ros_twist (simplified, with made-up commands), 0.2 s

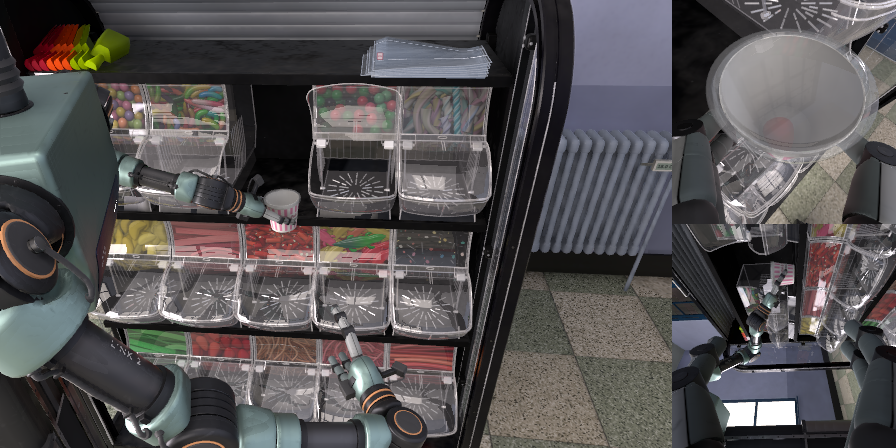R 468 -24 68, -17 99 0, 1 0 -100, 118, tips 0 -68 145, 12 67 147, -12 67 147. L 436 462 63, 74 32 -59, 41 -91 2, 70, tips 0 47 145, 12 -41 147, -12 -39 147. Camera 307 -654 767, 21 81 -55, 97 -26 -2

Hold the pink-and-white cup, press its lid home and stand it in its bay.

right_twist: {linear: {x: 0.000, y: 0.000, z: 0.000}, angular: {x: 0.00, y: 0.00, z: 0.00}}
right_gripper: {position: 0.118}
right_thumb: {thumb_x: 0.000, thumb_y: 0.000, thumb_z: 0.000}
right_index: {index_x: 0.000, index_y: 0.000, index_z: 0.000}
right_middle: {middle_x: 0.000, middle_y: 0.000, middle_z: 0.000}
left_twist: {linear: {x: 0.059, y: 0.219, z: -0.008}, angular: {x: -0.03, y: 0.01, z: 0.41}}
left_gripper: {position: 0.055}
left_thumb: {thumb_x: 0.000, thumb_y: 0.000, thumb_z: 0.000}
left_index: {index_x: 0.000, index_y: 0.000, index_z: 0.000}
left_middle: {middle_x: 0.000, middle_y: 0.000, middle_z: 0.000}
